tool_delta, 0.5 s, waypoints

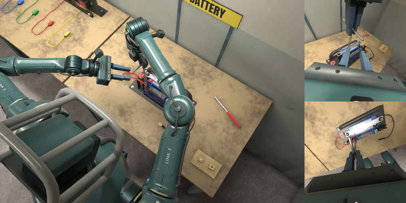R -65 800 501, 2 100 0, 67 -1 -74, 7. L -132 828 474, 90 42 5, 5 1 -100, 30. Base. Camera 1861, -3 92 39, 100 4 0

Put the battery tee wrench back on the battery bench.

R500500492500500494493 L499501501500500500500 B500500500
